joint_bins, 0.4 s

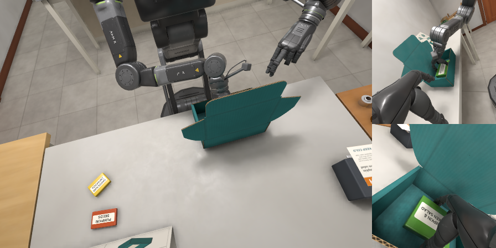R joints 42 2 -71 92 5 -89 69, 429 90 823, 0 0 -100, 100 4 0, 96, tips 15 -13 122, 24 106 124, 6 107 126, -10 41 64, -21 39 58. L joints 4 104 -33 126 134 -19 -64, 321 300 947, 11 -15 -98, -57 80 -19, 96, tips 15 13 123, 23 -102 126, 6 -106 126, -10 -40 66, -21 -39 60. Torso joints 334. Base. Camera 763 -57 1467, -49 -1 -87, 20 97 -12

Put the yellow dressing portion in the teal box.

132 127 132 136 131 118 125 248 128 137 129 128 121 129 128 123 128 128 127 129 128 128 129 128 128 128 128 128 128 128 255 128 128 128 128 128 128 128 128 128 128 128 128 128 128 128 128 128 128 128
